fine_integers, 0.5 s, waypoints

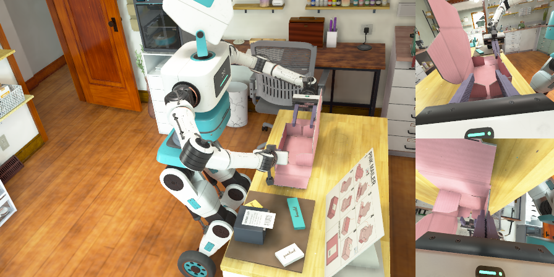R 379 -79 837, 2 87 -49, -100 -1 -4, 2. L 451 118 857, 1 -97 -24, -100 -1 0, 64. Base. Camera 641 -1372 1846, -33 75 -57, 94 33 -11
37942,-7857,83743,-15941,15472,8823,239,45123,11780,85663,13900,-13800,10953,6356,0,0,0

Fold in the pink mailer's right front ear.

37980,-8268,84320,-16132,15570,8586,2039,44716,11879,84364,14008,-13996,10779,6537,-10,1,-1
